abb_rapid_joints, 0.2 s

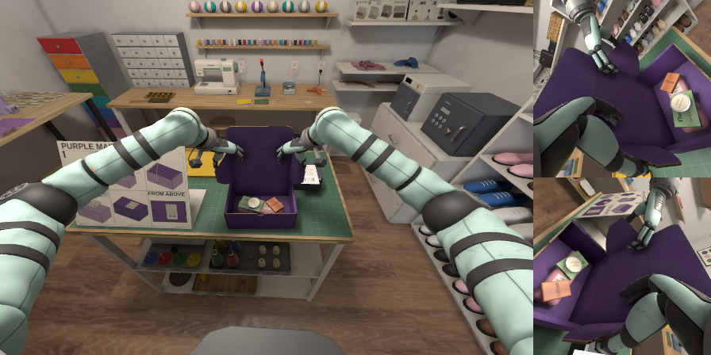R joints 68 34 -45 80 90 -79 0, 586 -54 204, 23 -10 -97, 38 92 -1, 65, tips 13 0 105, 18 78 106, 3 77 105. L joints 64 51 -48 91 94 -72 1, 574 154 206, 22 12 -97, -48 88 0, 65, tips 12 0 104, 17 -78 105, 3 -78 105. Torso joints 326. Base. Head 3 41. Camera 104 5 601, 72 4 -69, 5 -100 0
T_ROB_R: MoveAbsJ [67.5,33.8,-44.7,80.4,89.7,-79.1,0.4], vmax, fine, tool0;
T_ROB_R: g_MoveTo 65.1;
T_ROB_R: Set_thumb [12.8,0.2,104.6];
T_ROB_R: Set_index [17.8,78.3,105.5];
T_ROB_R: Set_middle [2.8,77.4,105.4];
T_ROB_L: MoveAbsJ [63.8,51.4,-48.0,90.7,94.3,-71.9,1.2], vmax, fine, tool0;
T_ROB_L: g_MoveTo 65.5;
T_ROB_L: Set_thumb [12.2,-0.1,104.0];
T_ROB_L: Set_index [17.4,-78.3,105.0];
T_ROB_L: Set_middle [2.7,-78.1,104.6];
Set_torso [326.3];
Set_base [0.0,0.0,0.0];
Set_head [2.9,40.8];

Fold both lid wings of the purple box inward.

T_ROB_R: MoveAbsJ [68.1,32.2,-45.2,80.5,91.2,-79.8,1.3], vmax, fine, tool0;
T_ROB_R: g_MoveTo 65.0;
T_ROB_R: Set_thumb [15.2,0.4,105.2];
T_ROB_R: Set_index [17.8,78.0,105.4];
T_ROB_R: Set_middle [2.5,80.1,105.3];
T_ROB_L: MoveAbsJ [64.6,49.9,-48.6,91.2,95.6,-72.6,2.4], vmax, fine, tool0;
T_ROB_L: g_MoveTo 65.3;
T_ROB_L: Set_thumb [15.2,-1.1,105.0];
T_ROB_L: Set_middle [2.1,-80.2,104.7];
Set_base [0.1,-0.2,0.0];
